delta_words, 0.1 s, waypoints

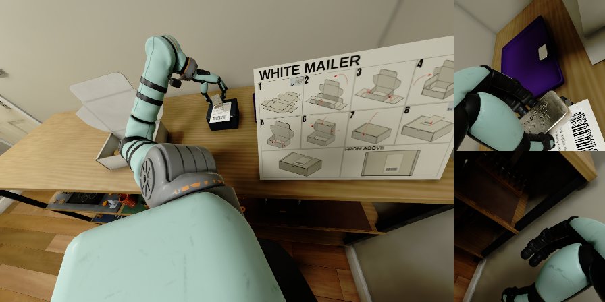R 304 470 -186, -5 100 -2, 39 3 92, 37, tips 13 14 105, 18 64 106, 4 64 105. L -98 285 479, 1 100 0, -96 1 -28, 28, tips 13 -18 104, 19 -58 105, 3 -59 105. Base. Head 69 46. Camera 1277, -16 76 63, 98 21 0

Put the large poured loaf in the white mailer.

R right 1 tipaway 0 open 1t500500500i501501499m500500500 L left 123 down 15 near 13 ccw 29 tipleft 1 close 14t504473491i498518494m500508497 B500500500 E497500
